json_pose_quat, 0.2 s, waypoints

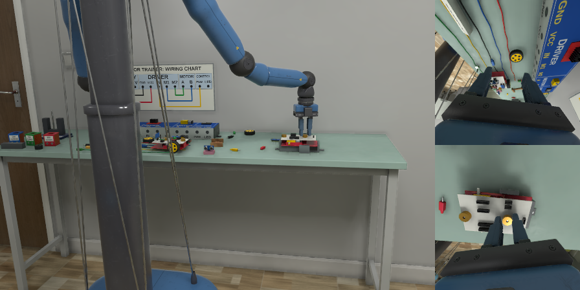R 416 -609 877, 0 0 -100, 28 -96 0, 23. L 468 223 954, -8 -45 -89, 93 -35 9, 65. Base. Camera -1344 -645 1270, 94 23 -24, 23 -97 -3
{"right": {"position": [0.416, -0.609, 0.877], "rotation": [0.002, -0.990, -0.143, 0.000], "gripper": 0.023}, "left": {"position": [0.468, 0.223, 0.954], "rotation": [0.167, 0.803, 0.547, -0.166], "gripper": 0.065}, "base": [0.000, 0.000, 0.000]}

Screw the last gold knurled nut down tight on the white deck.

{"right": {"position": [0.416, -0.609, 0.878], "rotation": [0.002, -0.927, -0.374, 0.001]}}
